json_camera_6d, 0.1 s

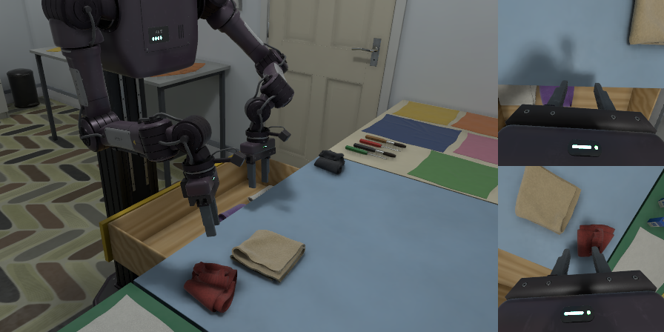R -80 130 890, 17 94 30, -7 31 -95, 42. L 29 44 1188, 2 96 28, -62 24 -75, 51. Base. Camera 1425, 2 -90 -45
{"right": {"position": [-0.080, 0.130, 0.890], "rotation": [0.982, -0.144, -0.121, -0.070, 0.314, -0.947], "gripper": 0.042}, "left": {"position": [0.029, 0.044, 1.188], "rotation": [0.788, 0.154, -0.597, -0.616, 0.236, -0.752], "gripper": 0.051}, "base": [0.000, 0.000, 0.000]}

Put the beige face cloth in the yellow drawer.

{"right": {"position": [-0.080, 0.129, 0.890], "rotation": [0.982, -0.145, -0.121, -0.070, 0.314, -0.947], "gripper": 0.042}, "left": {"position": [0.037, 0.055, 1.153], "rotation": [0.789, 0.154, -0.594, -0.613, 0.247, -0.750], "gripper": 0.053}, "base": [0.000, 0.000, 0.000]}
